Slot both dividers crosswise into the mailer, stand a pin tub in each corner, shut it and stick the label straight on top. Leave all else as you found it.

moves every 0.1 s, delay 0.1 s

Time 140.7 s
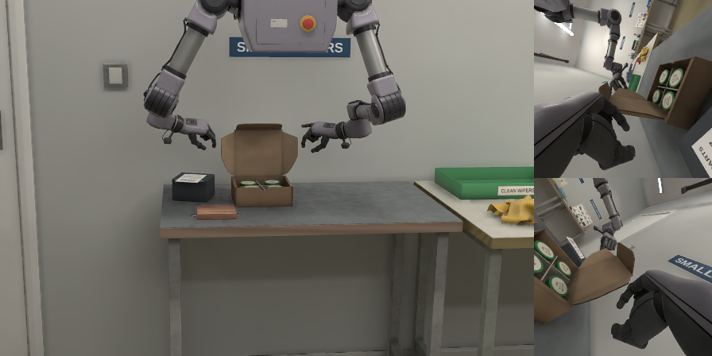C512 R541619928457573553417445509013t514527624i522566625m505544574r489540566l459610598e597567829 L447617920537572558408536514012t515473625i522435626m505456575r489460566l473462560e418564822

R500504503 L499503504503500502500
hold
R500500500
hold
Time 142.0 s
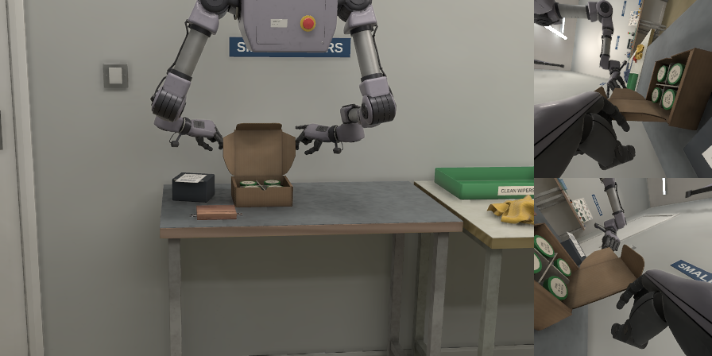C512 R534620925458570558417445507012t514527624i522565625m505544574r489540566l459610598e587569824 L454618919535570562407533516012t515473625i522435626m505456575r489460566l473462560e425567819

R483499492497499499500 L519499494
R486501497491497497500 L517499496498500500500i500498500
R490502502486494496500 L516500497496499500500
R493501507482491495500 L513500499496499499500
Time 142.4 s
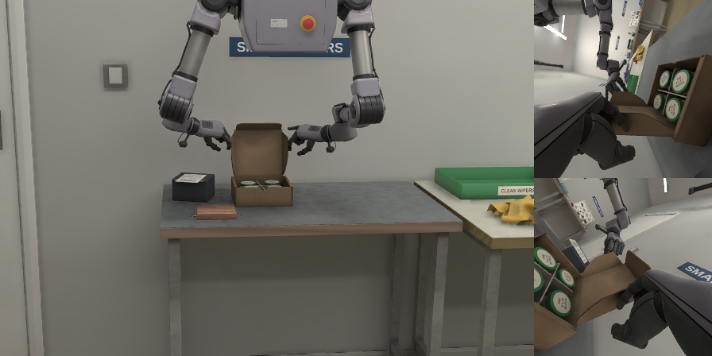C512 R527621921458575552416447509012t515527624i522565625m505544574r489540566l459610598e578569821 L462618915535570562407533516012t515473625i522436625m505456575r489460566l473462560e431569816

R494502509480489494500 L510500499496500499500
R494500508483484494500 L505499500i500496501
R495497506487479496500
R497496504490480498500 L501500500
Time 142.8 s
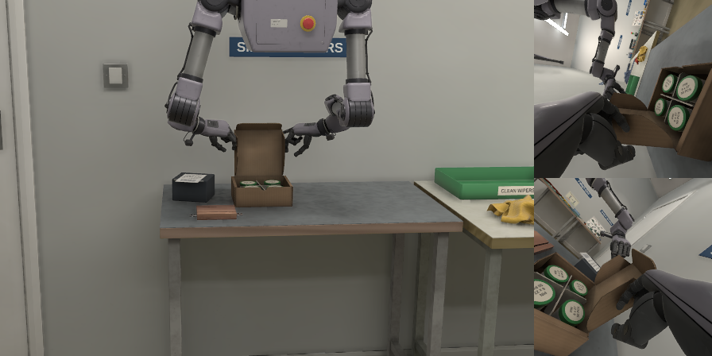C512 R524621922458588520410456503011t515527624i522563625m505544574r489540566l459610598e572574839 L466618915535573558407534513012t515473625i522436625m505456575r489460566l473462560e436570816

R498496503493484498500 Li500496501
R498497502496489499500 Li500496500
R498498501498493500500
R499500499501496500500 L501501497501500500500
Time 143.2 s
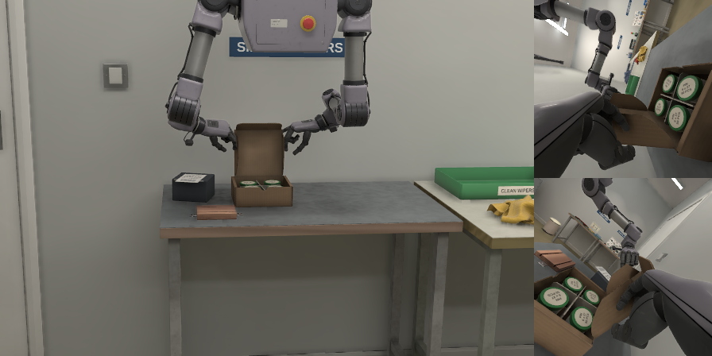C512 R523620923457590503410458488011t515527624i522563625m505544574r489540566l459610598e571575849 L466618915536573558407534514012t515473625i522435626m505456575r489460566l473462560e436570816

R499501497504499500500 L501502494502500500500
R500503493509500501500 L502504489502500501500
R500505490513500502500 L502506486503500501500
R500505489515500502500 L502507484503500500500
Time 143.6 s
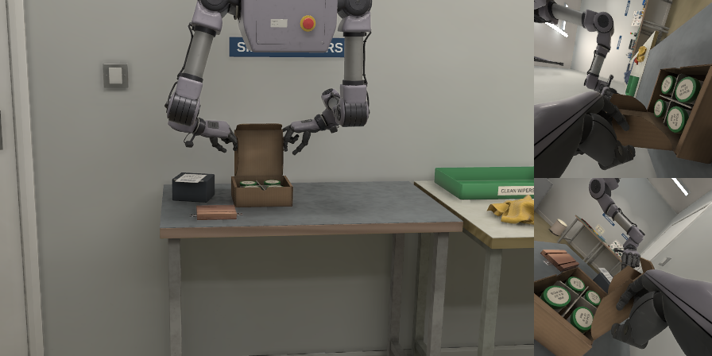C512 R523621922457590508411458483011t515527624i522563625m505544574r489540566l459610598e571575846 L466618913535572560407534514013t515473625i522434625m505456575r489460566l473462560e436569813

R499505489516500502500 L502508485502500500500i500498501
R500505489514500502500 L502508487502500500500
R501505490513500501500 L502508487i500499501
R501507488515500501500 L501509488
